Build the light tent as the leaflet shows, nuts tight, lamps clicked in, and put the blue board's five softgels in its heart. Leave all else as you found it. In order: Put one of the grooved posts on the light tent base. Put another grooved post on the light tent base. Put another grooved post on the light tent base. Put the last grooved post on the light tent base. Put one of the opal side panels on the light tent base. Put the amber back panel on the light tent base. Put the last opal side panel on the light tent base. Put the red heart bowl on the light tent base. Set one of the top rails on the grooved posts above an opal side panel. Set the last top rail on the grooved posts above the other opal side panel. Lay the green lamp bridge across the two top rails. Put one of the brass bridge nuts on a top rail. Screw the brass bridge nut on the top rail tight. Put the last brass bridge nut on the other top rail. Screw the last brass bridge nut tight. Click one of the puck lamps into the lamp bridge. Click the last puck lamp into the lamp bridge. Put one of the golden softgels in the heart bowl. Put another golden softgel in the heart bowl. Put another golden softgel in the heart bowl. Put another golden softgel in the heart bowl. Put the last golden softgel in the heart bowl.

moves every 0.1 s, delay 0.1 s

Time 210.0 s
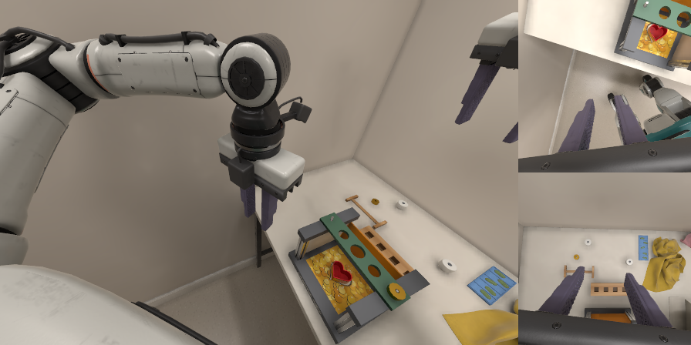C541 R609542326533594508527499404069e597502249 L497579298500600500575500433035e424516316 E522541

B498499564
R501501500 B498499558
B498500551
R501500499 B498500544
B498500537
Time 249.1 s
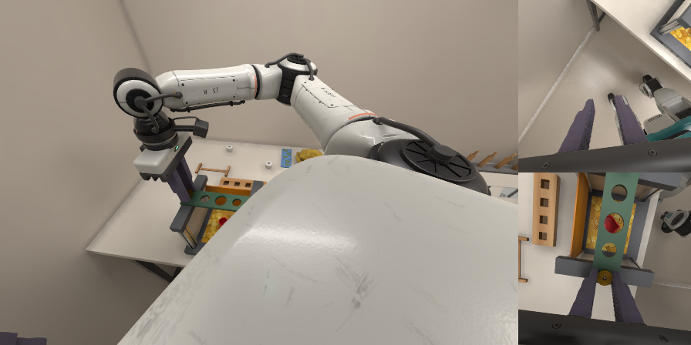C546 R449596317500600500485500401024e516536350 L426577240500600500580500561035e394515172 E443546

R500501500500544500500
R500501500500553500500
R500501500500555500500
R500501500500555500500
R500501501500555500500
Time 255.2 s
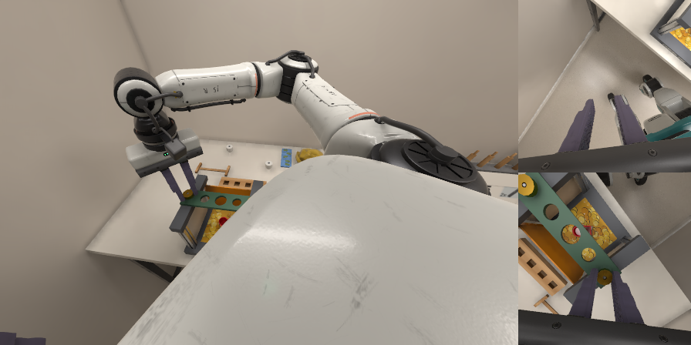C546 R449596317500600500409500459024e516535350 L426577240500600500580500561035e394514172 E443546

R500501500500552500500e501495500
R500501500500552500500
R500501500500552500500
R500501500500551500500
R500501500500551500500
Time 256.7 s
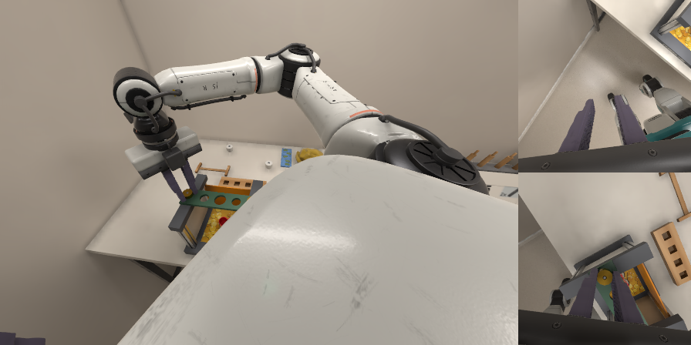C546 R449596317500600500583500555024e517531350 L426577241500600500580500561035e394514173 E443546

R500502501500530500500
R500503501500512500500
hold
hold
R500502501500517500500
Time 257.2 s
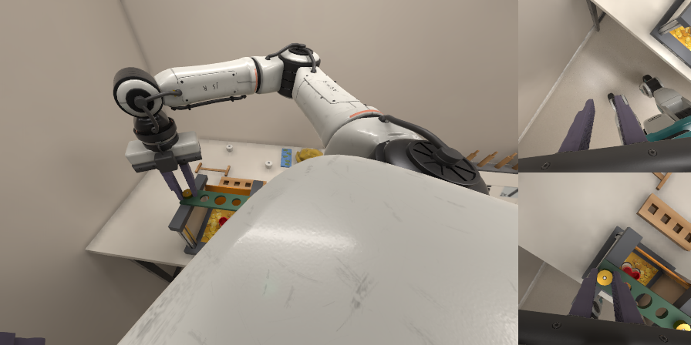C546 R449596317500600500595500532024e517531350 L426577241500600500580500561035e394514173 E443546

R500502501500530500500
R500502500500522500500
hold
hold
R500502501500502500510
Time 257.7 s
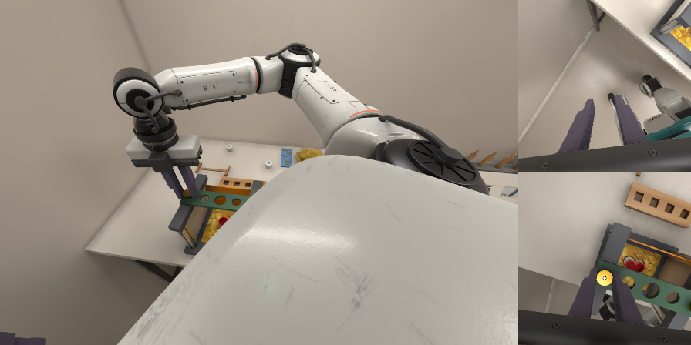C546 R449596317500600500600500505025e517531350 L426577240500600500580500561035e394514172 E443546

hold
R501502501500501500500
hold
R500500500
hold
hold
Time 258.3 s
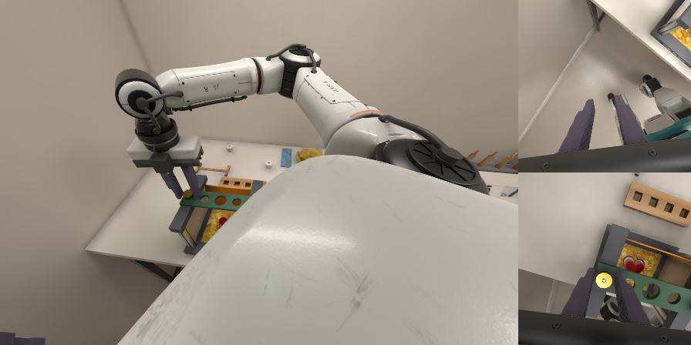C546 R449597317500600500600500503035e517532350 L426577240500600500580500561035e394514172 E443546

hold
R500488500
R500476500500499500500
R500465504499496500500e501483498
R501461510498491499516
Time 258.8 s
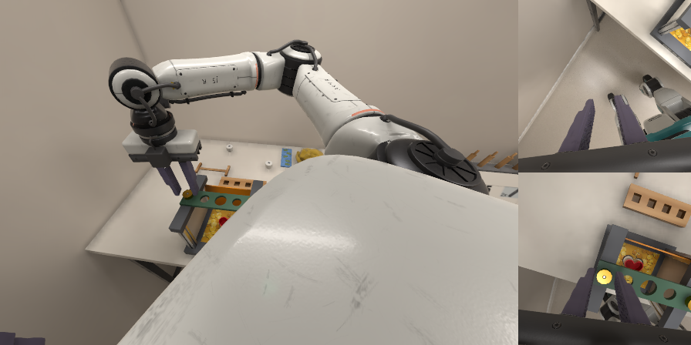C546 R449590317500600500600500505035e517527350 L426577240500600500580500561035e394514172 E443546

R503472522496480499500
R505490533494470498500
R506507538493466497500
R505517539494465497500
R506520538495465496500
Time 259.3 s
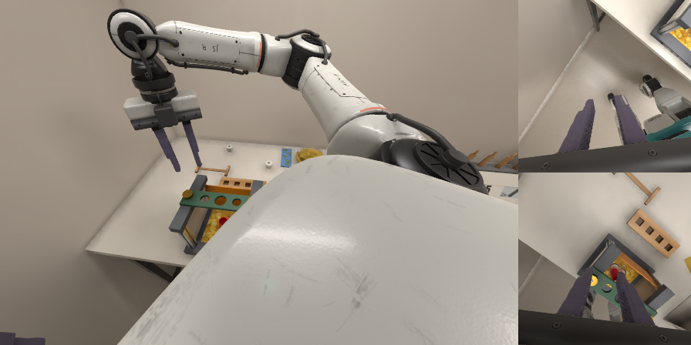C546 R451582333505599491586500550051e521529351 L426577240500600500580500561035e394514172 E443546

R507520538496466496500
R506520538496466495500
R507520539497466494500
R506519539498467494500
R506518538499468495500
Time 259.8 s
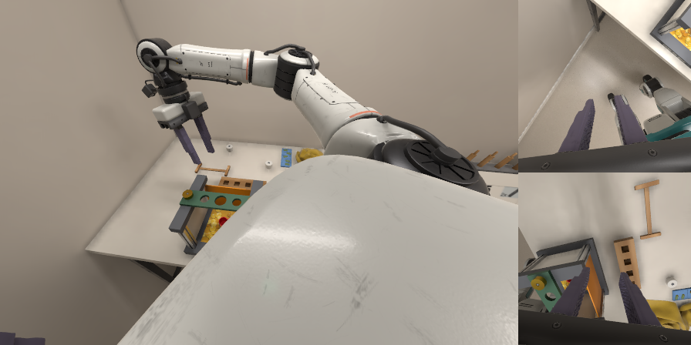C546 R455593354522597490539501592051e514534349 L426577240500600500580500561035e394514172 E443546

R506518538500468494500
R505518539501468494500
R504517539502469494500
R504517538502469494500
R503517537503469495500
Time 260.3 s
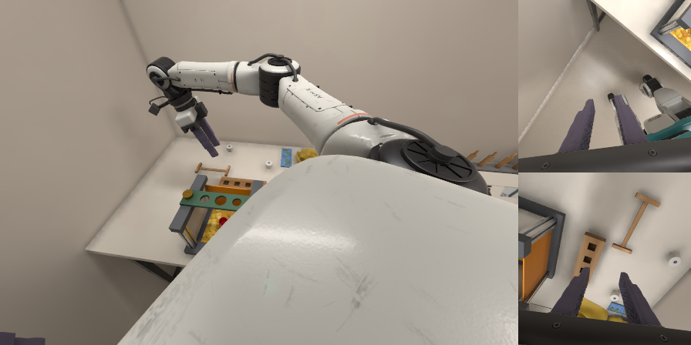C546 R458603375534594506480501598051e506536347 L426577240500600500580500561035e394514172 E443546

R503517537503470495500
R502516537504471495500
R501515537504471496500
R502515536504472496500
R501515535505473497500
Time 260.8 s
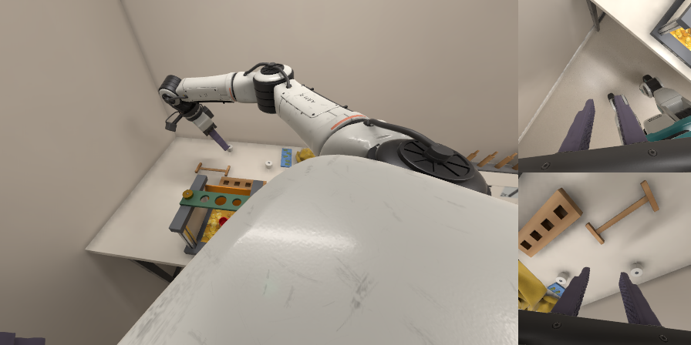C546 R460612395533589530431501573051e507539347 L426577240500600500580500561035e394514172 E443546

R500515534505473498500e516500505
R500515533505473498500e515501506
R500516532505474498500
R499518530505476499500
R499520525504480500500
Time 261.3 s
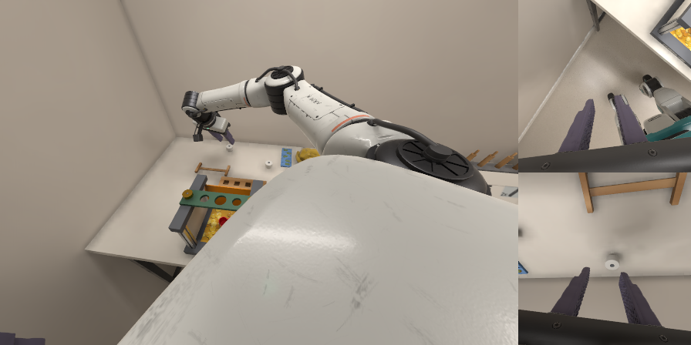C546 R460620414517584551405501530051e515541350 L426576240500600500580500561035e395514172 E443546

R500522516503486500500
R500513508502493500500
R500504503501498500500
hold
hold
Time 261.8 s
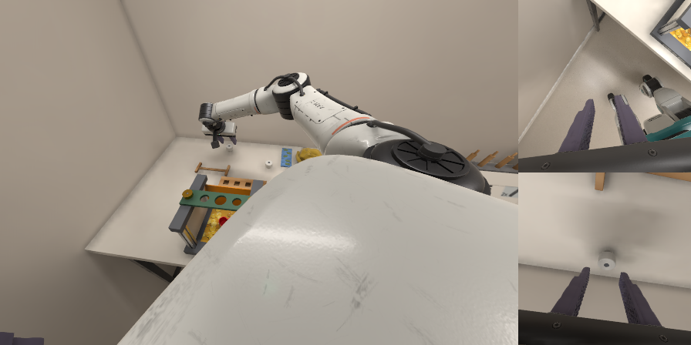C546 R460627420507582557401500513051e517544350 L426576240500600500580500561035e394514172 E443546

R499510499
R499519500
R499519500
R499513500
R500507500
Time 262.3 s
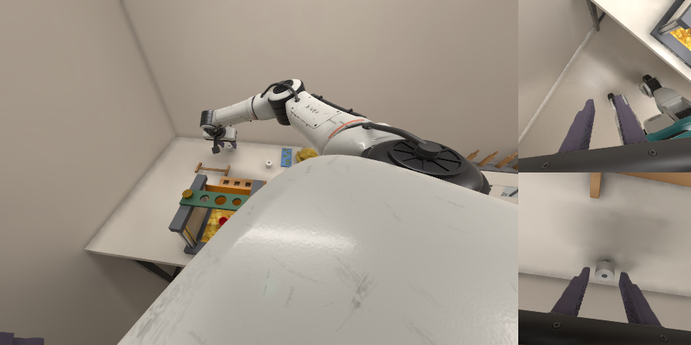C546 R460634420508582557401500513051e515548349 L426576240500600500580500561035e395514172 E443546

hold
hold
R500500499500500500460
R500500500500500500460
R500500500500500500460
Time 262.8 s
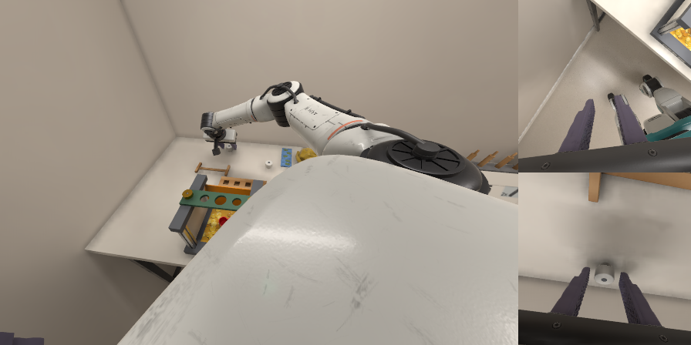C546 R459635420508582557401500513041e514548349 L426576240500600500580500561035e394514172 E443546

R500500500500500500460
hold
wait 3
R500488500
R500475497500501500500
R500469483500504500500
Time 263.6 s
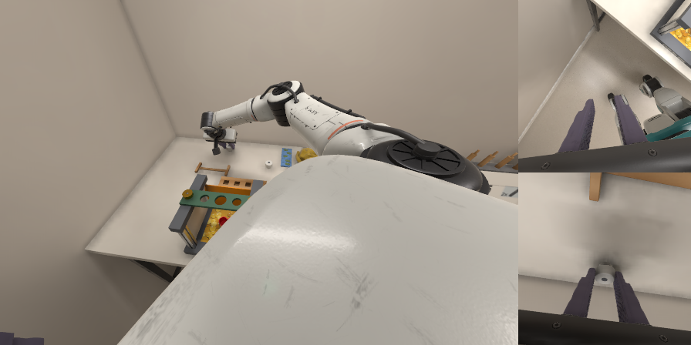C546 R459631420507582557401500513032e516545350 L426576240500600500580500561035e395514172 E443546

R500469468500508500500
R500475457500512500500
R500481450499514499500
R501484447499514499500
R502484446500514499500
